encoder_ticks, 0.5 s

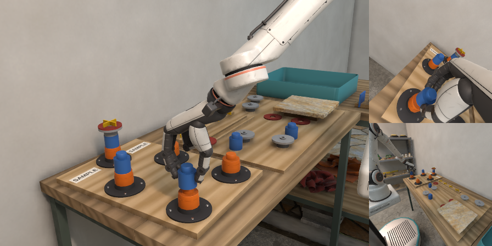R joints -44 21 111 -65 40 83, 549 355 940, 0 1 -100, 100 -10 0, 38, tips 22 36 176, 33 96 178, 9 94 178, -15 61 79, -31 59 72. Torso joints 541. Base. Camera 151 1050 1355, 47 -81 -34, -87 -49 -4
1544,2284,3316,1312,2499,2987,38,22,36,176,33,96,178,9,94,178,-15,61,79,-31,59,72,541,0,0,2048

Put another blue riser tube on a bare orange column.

1539,2287,3318,1307,2500,2997,23,23,46,175,32,88,176,9,92,177,-14,60,79,-30,59,73,541,0,0,2048
